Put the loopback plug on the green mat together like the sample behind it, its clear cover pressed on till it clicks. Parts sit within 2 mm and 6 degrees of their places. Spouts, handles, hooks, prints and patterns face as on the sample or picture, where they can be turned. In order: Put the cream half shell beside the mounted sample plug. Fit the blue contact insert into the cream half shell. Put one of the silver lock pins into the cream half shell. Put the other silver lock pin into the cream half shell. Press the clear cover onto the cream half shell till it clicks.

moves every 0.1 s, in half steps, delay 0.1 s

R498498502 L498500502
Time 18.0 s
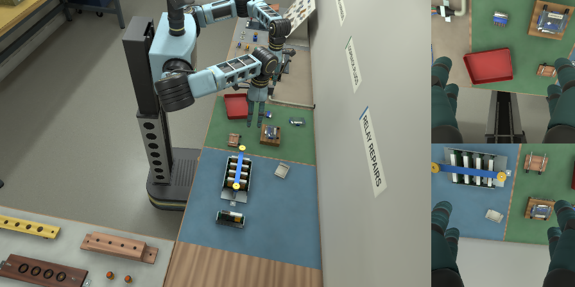C551 R543681435500600500505500600112t519434631i519566631m481566631r481434631e477627396 L570693509500600500496500400112t519566631i519434631m481434631r481566631e540648579

B499498496
B496494485
L496498500 B491488470
B486483455
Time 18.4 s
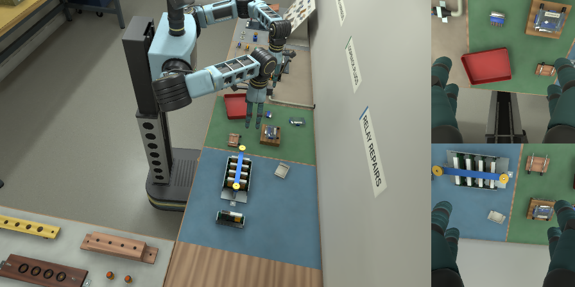C551 R541680432500600500507500600112t519434631i519566631m481566631r481434631e474627395 L569694506500600500493500400112t519566631i519434631m481434631r481566631e540649577

B482478443
B478475434
B476472428
B476471425
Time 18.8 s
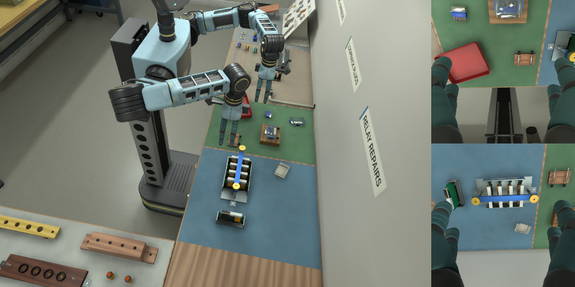C551 R516681408500600500524500597112t519434631i519566631m481566631r481434631e448627385 L557693476500600500476500403112t519566631i519434631m481434631r481566631e542648555

B476472425
B477474429
B480476436
R499498508 B484480446
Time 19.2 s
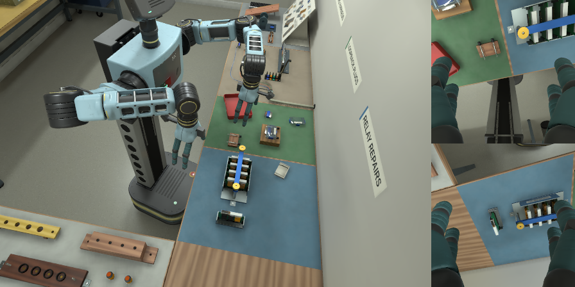C551 R482681387500600501544499590112t519434631i519566631m481566631r481434631e410627378 L536693444500600500456500410112t519566631i519434631m481434631r481566631e538648524

B487484459
B492490474
B497495488
B501497490
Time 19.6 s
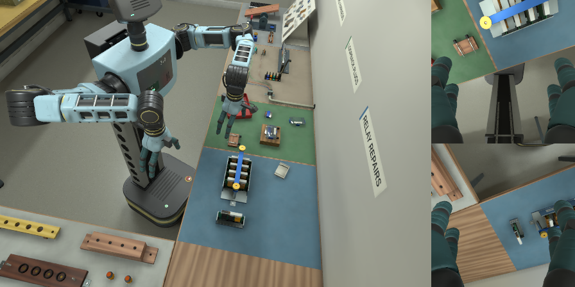C551 R463681379500600501554499584112t519434631i519566631m481566631r481434631e388626378 L523693430500600500447501415112t519566631i519434631m481434631r481566631e533649507

B504494480
B506489465
B508484451
B510480439
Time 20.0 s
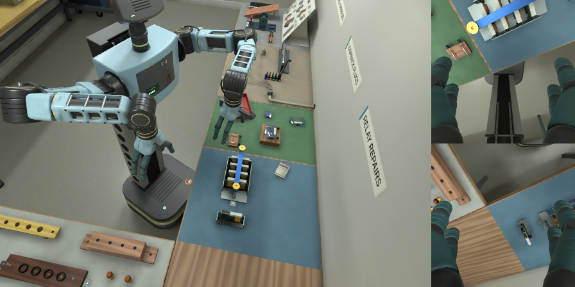C551 R457680374500600500559500580112t519434631i519566631m481566631r481434631e381627378 L520693421500600500441500419112t519566631i519434631m481434631r481566631e533649498

B512477430
B512476426
B512476425
B511476427
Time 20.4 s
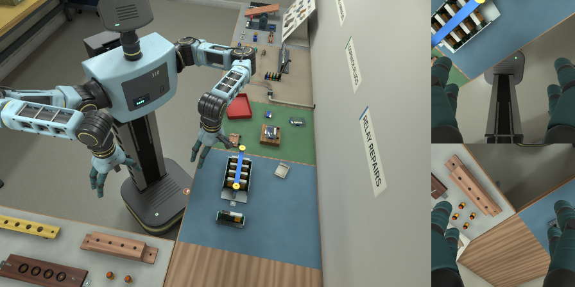C551 R430681358500600501574499567112t519434631i519566631m481566631r481434631e359627378 L501693392500600500426500433112t519566631i519434631m481434631r481566631e531648466

B511478433
B510481442
B508485453
B505489466
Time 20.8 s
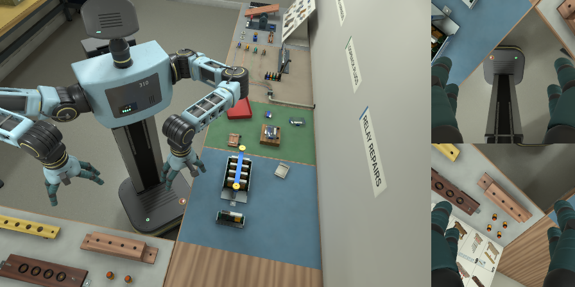C551 R403681350501600501586499552112t519434631i519566631m481566631r481434631e337627383 L480693369500600500415500448112t519566631i519434631m481434631r481566631e523648436

B503494481
hold
hold
hold
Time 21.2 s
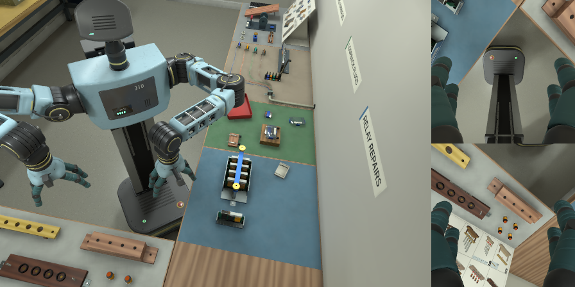C551 R397681349500600500588499547112t519434631i519566631m481566631r481434631e330626386 L474693365500600500412500452112t519566631i519434631m481434631r481566631e519648426

hold
hold
hold
hold
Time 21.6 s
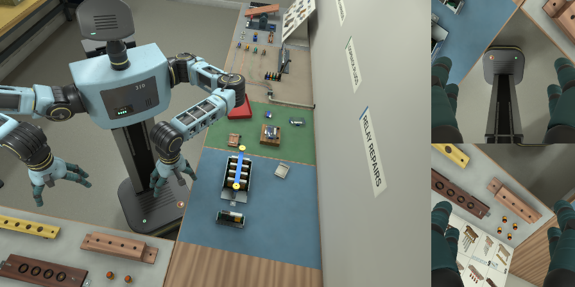C551 R397681349500600500588500548112t519434631i519566631m481566631r481434631e330627386 L474693365500600500412500452112t519566631i519434631m481434631r481566631e519648426

hold
hold
hold
hold
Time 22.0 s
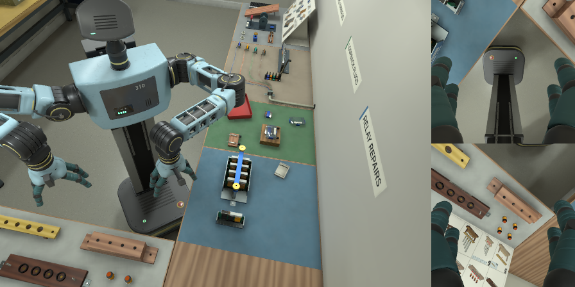C551 R397681349500600500588500548112t519434631i519566631m481566631r481434631e330627386 L475693365500600500412500452112t519566631i519434631m481434631r481566631e519648426

L513504509t500494500i500506500m500506500r500494500
L530512519t500488500i500512500m500512500r500488500
L560524534500498500500t500488500i500512500m500512500r500488500
L586536547500496500500t500497500i500505501m500505501r500495501
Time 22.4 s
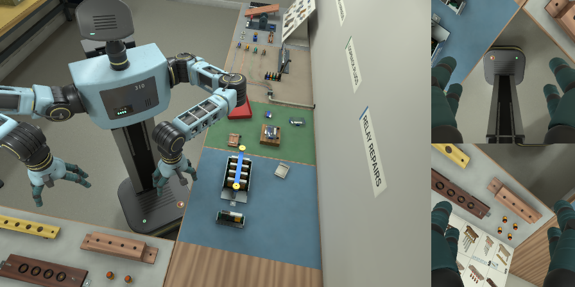C551 R397681349500600500588499548112t519434631i519566631m481566631r481434631e330627386 L477694366500600500412500452100t519558631i519441631m481441631r481559631e521649427

L605544559500492500500t500485502i500524502m500524502r500476502
L616550564500488500500t500495501i500508501m500508501r500492501
L620552567500484500500t500481500i500527499m500527499r500473499
L622554567500482500500t500499499i500501499m500501499r500499499
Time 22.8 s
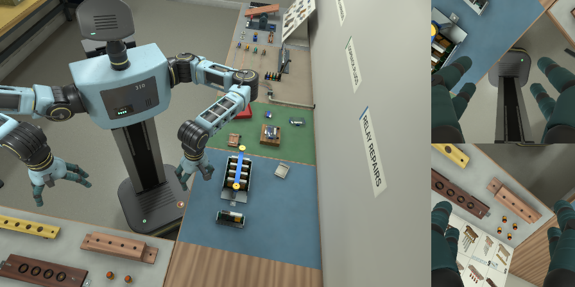C551 R397681349500600500588499548112t519434631i519566631m481566631r481434631e330627386 L494702374500600499415500448074t519547633i519457633m481457633r481543633e532653438

L622554567502480500500t500507498i500489498m500489498r500511498
L622552567502480500500
L622552567502480500500
L622552567500480498500e526520592
